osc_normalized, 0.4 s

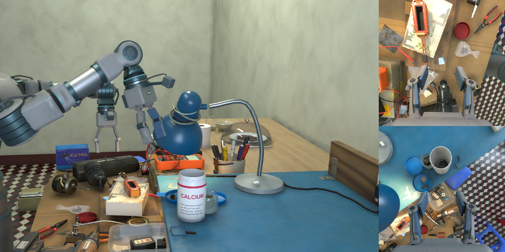R 598 -464 1046, 31 -19 -93, -50 -86 0, 60. L 443 4 877, 3 -23 -97, -98 -19 1, 59. Base. Camera 561 -1554 1323, 11 97 -22, 99 -11 2

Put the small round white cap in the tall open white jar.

done
